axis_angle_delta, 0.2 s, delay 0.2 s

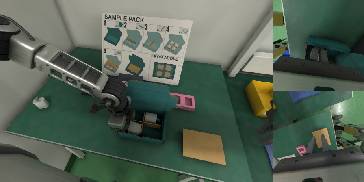R 333 -260 184, 0 0 -100, -100 0 0, 19. L 315 129 34, 1 -10 -99, 100 9 0, 6. Base. Head 17 52. Camera 112 22 535, 59 18 -78, 30 -96 0

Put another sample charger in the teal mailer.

right position: 0.0 0.0 0.0
left position: 0.0 0.0 -1.0; rotation: 1.00 0.06 0.00 3.8; gripper: 0.9
